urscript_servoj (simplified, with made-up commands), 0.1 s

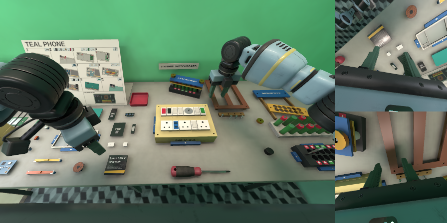R joints 113 31 -81 68 83 -94 34, 633 -235 62, 0 0 -100, 6 -100 0, 49. L joints 130 55 -90 137 100 -92 -145, 356 209 125, 0 1 -100, 73 68 0, 55. Torso joints 371. Base. Head 0 50. Camera 204 0 448, 64 0 -77, 0 -100 0
right: servoj([1.9793, 0.5335, -1.4078, 1.1930, 1.4412, -1.6393, 0.5858])
right: rq_move(141)
left: servoj([2.2651, 0.9590, -1.5689, 2.3838, 1.7458, -1.6039, -2.5358])
left: rq_move(127)
set_torso([0.371])
set_base([0.000, 0.000, 0.0000])
set_head([0.0013, 0.8740])

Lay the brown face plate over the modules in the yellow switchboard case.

right: servoj([1.9689, 0.5346, -1.4152, 1.1853, 1.4323, -1.6204, 0.6111])
left: servoj([2.2655, 0.9595, -1.5685, 2.3837, 1.7467, -1.6043, -2.5364])
set_base([0.000, 0.000, -0.0001])
set_head([0.0026, 0.8732])
